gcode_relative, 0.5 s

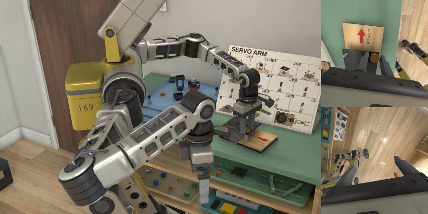R 220 -409 249, 0 0 -100, 0 -100 0, 110. L 488 100 71, 0 0 -100, -82 -57 0, 32. Base. Camera 90 -1194 876, 5 88 -46, 99 -9 -6

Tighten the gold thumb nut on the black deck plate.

T2 G91 G1 X-0.8 Y0.3 Z0.3 A-0.1 B-0.1 C56.8 S32.4
